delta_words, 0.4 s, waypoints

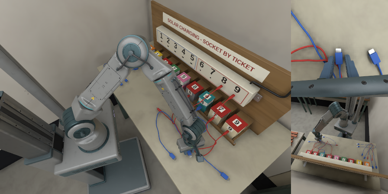R 131 766 224, 3 100 -9, -97 0 -26, 25. Base. Camera 784, -8 80 59, 99 10 0

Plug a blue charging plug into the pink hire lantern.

R down 2 near 1 tipleft 1 close 25 B500500501
